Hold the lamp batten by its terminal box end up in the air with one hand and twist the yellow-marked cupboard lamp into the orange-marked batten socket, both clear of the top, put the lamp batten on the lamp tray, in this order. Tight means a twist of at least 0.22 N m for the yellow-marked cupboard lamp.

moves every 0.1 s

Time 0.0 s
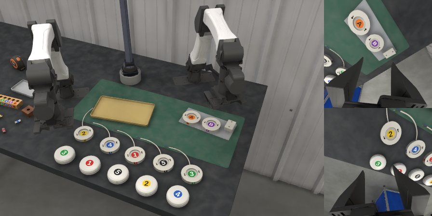C542 R407709455500600500598499519075 L552709485499600500598501520075

L500500500500500500496
R507501496498499499500 L502501500498502500500
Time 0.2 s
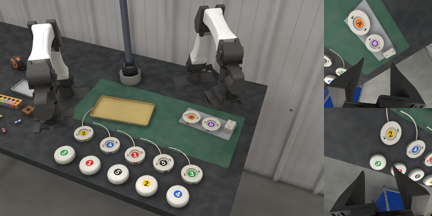C542 R407709455501600500598499520075 L552709485499600500598501520071

R519503490495497498500 L505502500496506501493
R532505483491495496500 L508503500492510501500
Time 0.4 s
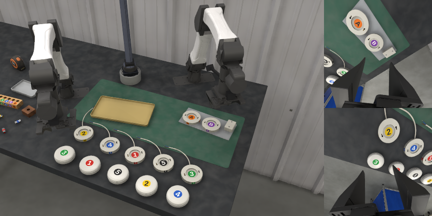C542 R411710453502600497598499522075 L553709485499600497599502516065

R543506476488493494500 L511503500490513501494
R549506472486492493500 L512504500488515502500
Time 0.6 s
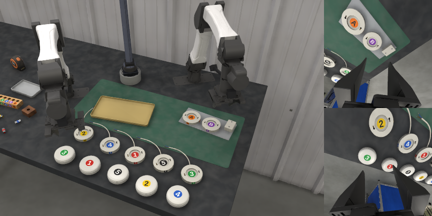C542 R417711450505599491597498526075 L555710485498600492599503510059

R552505471486492494500 L513504499488515502500
R554505472486491494500 L513505499488516502500
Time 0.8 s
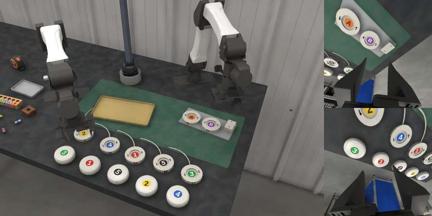C542 R428712443511597480594496533075 L558711485495598483600504498059

R555505472486491493500 L512506500488516502500
R554505473485492493500 L511507500488516502500
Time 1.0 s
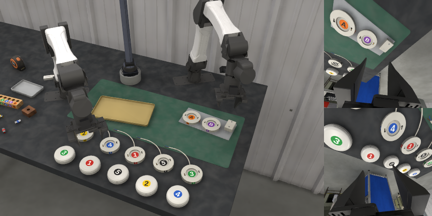C542 R438713438516595472592496539075 L560712485492597477599505487059

R554505474485492493500 L511507500488516502497
R554505474486492494500 L511508500488515501500
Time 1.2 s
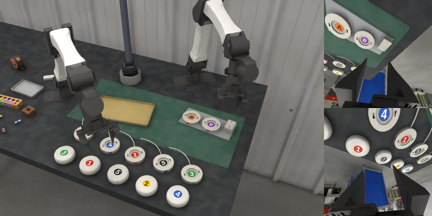C542 R448714434522591464589496544075 L562714485488595470597505477056

R553506474486492494500 L510508499488515501500
R551509475486492494500 L510512499488515502500
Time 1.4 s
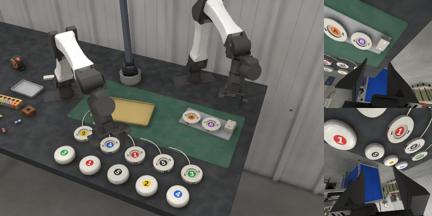C542 R458715429528586458587496549075 L564715485485592465595503468056

R547511478487492494500 L510517499488515502500
R544515478488493495500 L509520500490514502500
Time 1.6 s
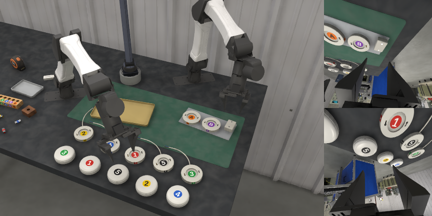C542 R467717425533582453584497554075 L566719485480589460591502459056

R540518478488494495500 L508520500492510501500
R534519481490494496500 L505515499495506501500
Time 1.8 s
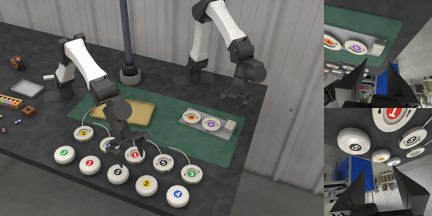C542 R474720421538577449582498557075 L567722485477587457589500454056

R526516486492495497500 L502509499497503500500
R516511492495497499500
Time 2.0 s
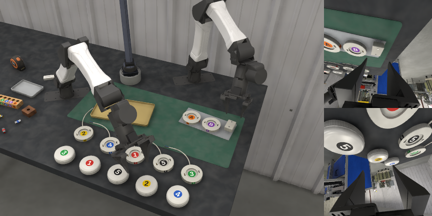C542 R478723419540574446580499560075 L568724485477587456588500453056

R508505495
hold
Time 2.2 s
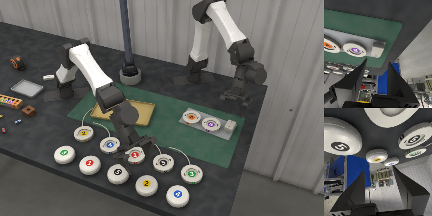C542 R479724419541574446580500560075 L568724485477587456588500453056

hold
R500502499 L499501498499502501500
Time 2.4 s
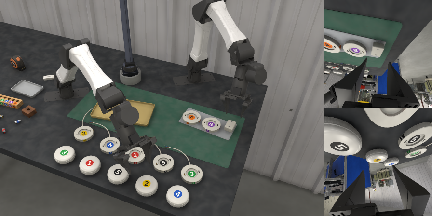C542 R479724419541574446580500560075 L568724485477587456588500453056

R499511498501500502500 L495509496500504502500
R499521498502500503500 L490518493501506503500
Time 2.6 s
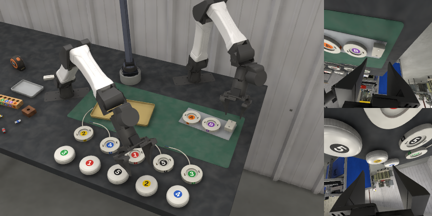C542 R479726418540574447580500560075 L567726485474587457587502450056

R500526497503500504500 L490523493501506503500
R500527494502500504500 L491522494501505502500
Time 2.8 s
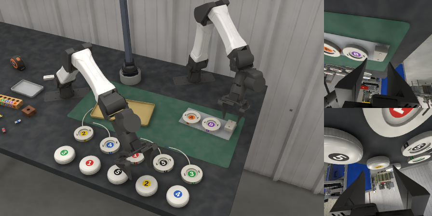C542 R479731418538576448580501560075 L565730483471587459585504447056

R503523492 L494518495501502501500
R504519492 L496515496
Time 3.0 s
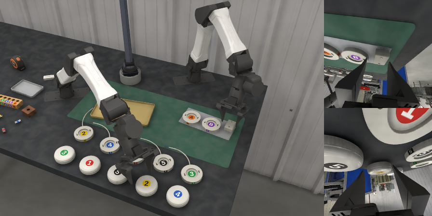C542 R480735417537578449580501560075 L564733483470587460584504446056

R504513492500500501500 L498514496
R504510493 L498513497
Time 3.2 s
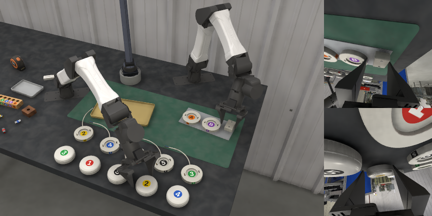C542 R481737415537578449580501560075 L564736482470587460584504446056

R503506492500500501500 L498509498
R504504492
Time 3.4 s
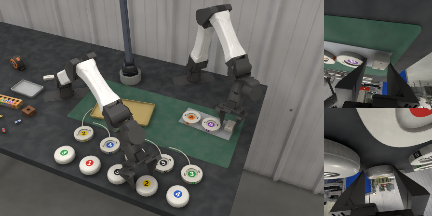C542 R482738414537578449580501560075 L564737482471587460584504446056

R505502491 L498502500501499500500
R504502491
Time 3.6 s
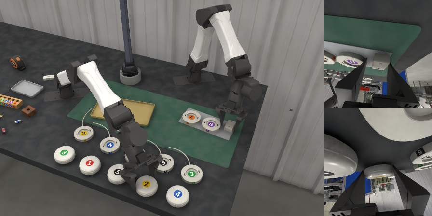C542 R483738412537578449580501560075 L564737482471587460584503447055

hold
hold
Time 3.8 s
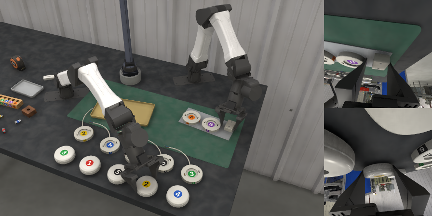C542 R484738411537578449580501560075 L564737482471587460584503447055

hold
R500502498
R501501496500500502500
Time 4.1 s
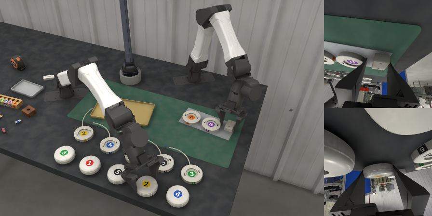C542 R484738411537578449580501560075 L564737482471587460584503447056

hold
R500499497499500501500
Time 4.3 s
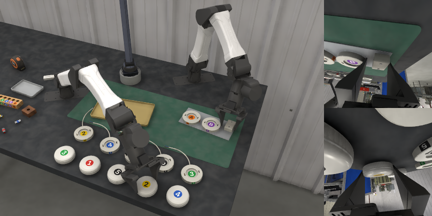C542 R484738411536578449580502560075 L564737482471587460584503447055

hold
R498503500
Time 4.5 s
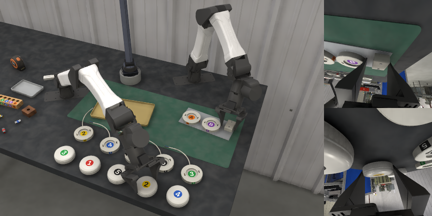C542 R484737410536578449580502560075 L564737482471587460584503447056

hold
hold
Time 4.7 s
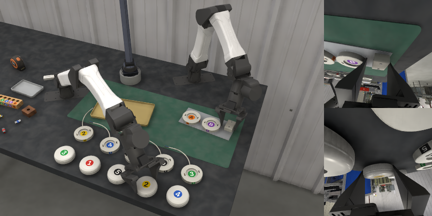C542 R484738411536578449580502560075 L564737482471587460584503447056

R499501499499500500487 L498501501500500501466
hold
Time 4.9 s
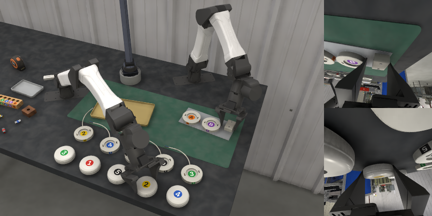C542 R484738410536578449580502560074 L563737482471587460584503447053

hold
hold
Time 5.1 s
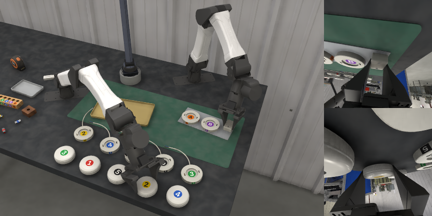C542 R484738410537578449580502560074 L564737481471587459584503446033

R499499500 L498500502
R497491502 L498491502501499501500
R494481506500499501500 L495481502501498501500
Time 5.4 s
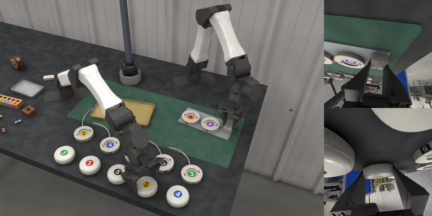C542 R484737411536578449580502560074 L564736482472587460584503447033

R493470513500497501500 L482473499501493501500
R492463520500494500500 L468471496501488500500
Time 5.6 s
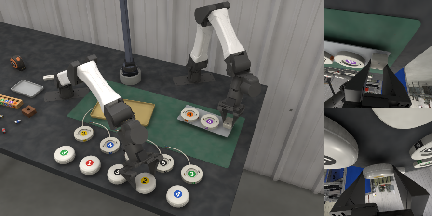C542 R483733413537578449579502561074 L562732482473587460586503449034

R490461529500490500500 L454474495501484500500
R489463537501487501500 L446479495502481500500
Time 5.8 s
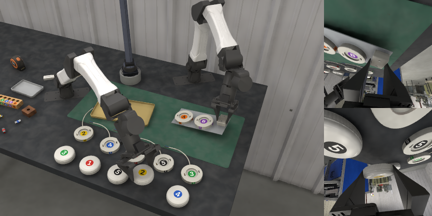C542 R482727415539577450577502564075 L556728481476588458589503455037

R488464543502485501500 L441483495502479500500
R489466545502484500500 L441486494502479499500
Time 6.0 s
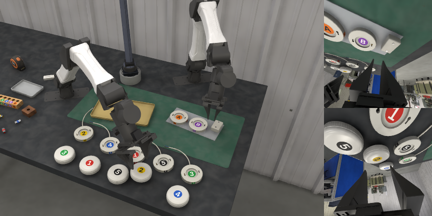C542 R480720422543577454571503570062 L546724480481588457594503466022

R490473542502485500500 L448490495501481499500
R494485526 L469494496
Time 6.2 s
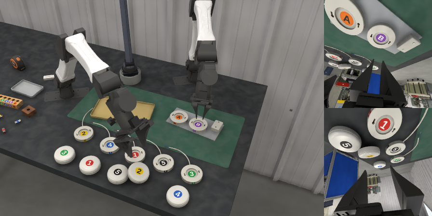C542 R478713432549578460562502579062 L533722478489589456598503481022

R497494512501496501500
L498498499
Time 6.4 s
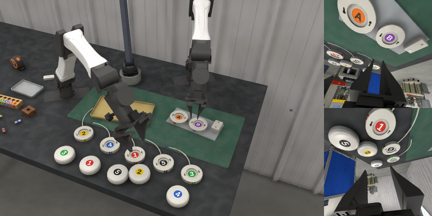C542 R477712434549578462560501580062 L530721478491589456599503485022

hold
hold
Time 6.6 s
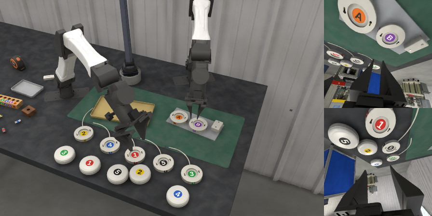C542 R477712435549579462559501580062 L530721478491589456599503485022

hold
R500500500500500500500 L500500500500500500500
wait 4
R498506495500495500503 L510501502499504500507
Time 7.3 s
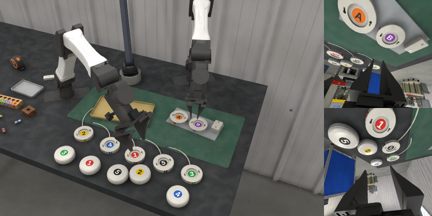C542 R477712435549579462560501580062 L530721478491589456599503485022

R495512491500490500507 L520502505498509500518
R494519487501484500500 L531503507498514500500
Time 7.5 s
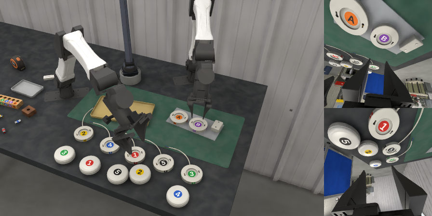C542 R476714433551579465555501583069 L533722479489589455598503480040

R493523485501481500504 L538503508497517499512
R492525484501479500500 L542503510497518499500
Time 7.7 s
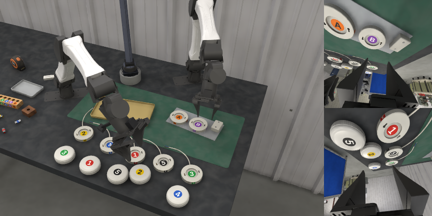C542 R475718431554579472545501589073 L540722480484588455595502470051

R491525485501479501500 L542504512497518500505
R492520487501483501500 L533503510498515500500
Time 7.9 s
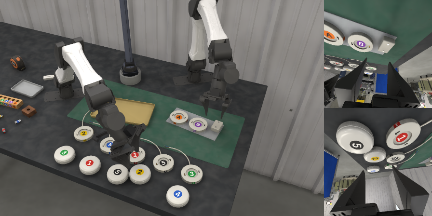C542 R473723427558580482530501596073 L550723483479587455590500457056

R493516491501487500500 L524503507499511500500
L513502504499507500500
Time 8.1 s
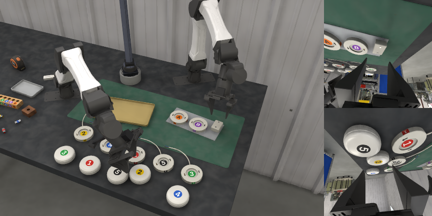C542 R472726425559580486523500597073 L554724484477587456588499452056

R498505499 L506501502
hold
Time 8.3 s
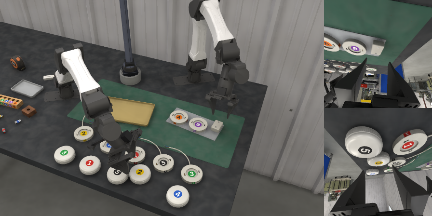C542 R471726425559580486522500598073 L555724484476586456587499451056

hold
R504512501501499502495 L495513500502503502500
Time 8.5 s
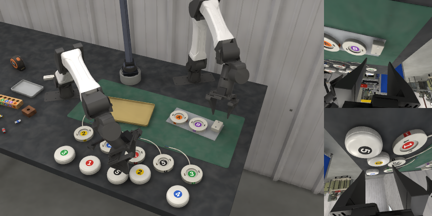C542 R471726425559580486522500598073 L555724484476586456587499451056

R506521502502499504500 L492524498504505503500
R506526501503500505507 L492527498504506503500
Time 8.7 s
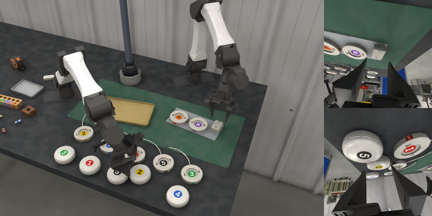C542 R472731425557582488521499598068 L553729484473587460585503448056

R506524500502500504500 L493524497502505503500
R508519498 L495520498501503502500
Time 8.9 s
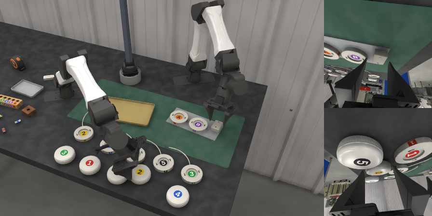C542 R473734425555583489521498598075 L552732483471587461584504446056

R509514496 L497517498501500500500
R510509496 L498514497
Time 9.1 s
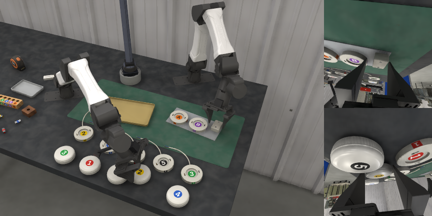C542 R475737425554583490521498598075 L551735483470588462584505445056

R510506498 L498513497
R511504498 L499509498
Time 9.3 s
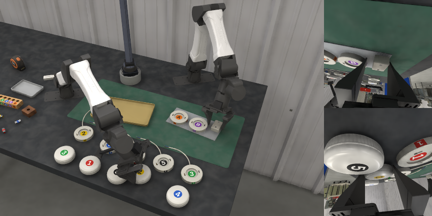C542 R477738425554583490521498598075 L551737483470588462584505446056

R511503498
R508502499
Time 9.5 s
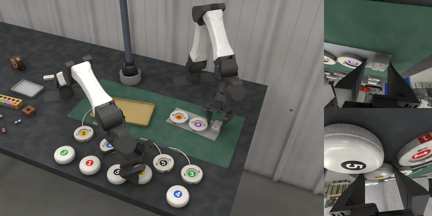C542 R479738424555583489521499598075 L551738483470588462584505446056

R503502500501501501500
hold
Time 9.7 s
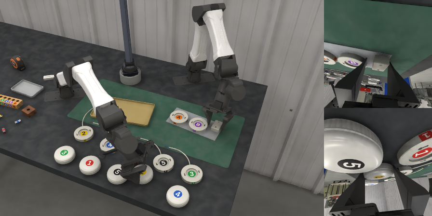C542 R480738424555583489521498598075 L551738483470588462584505446056

hold
hold
R502500499501500500500 L500501496500500500500
